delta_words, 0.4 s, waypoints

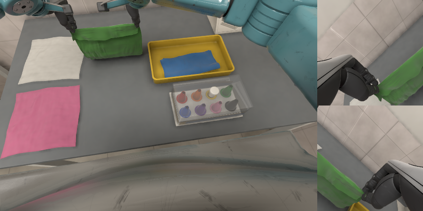R -78 358 482, -2 99 12, -14 -12 98, 0, tips 13 32 123, 20 43 123, 7 47 123. L -290 357 452, -2 99 12, 13 12 -98, 0, tips 16 -35 124, 22 -48 125, 4 -44 124. Base. Head -9 66. Camera 545, 0 91 41, 100 0 0

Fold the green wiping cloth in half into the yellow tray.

R right 1 down 6 near 7t505528489i498483490m498493496 L right 1 down 6 near 8 tipaway 0t503469486i496521489m501507496 B500500500 E500500
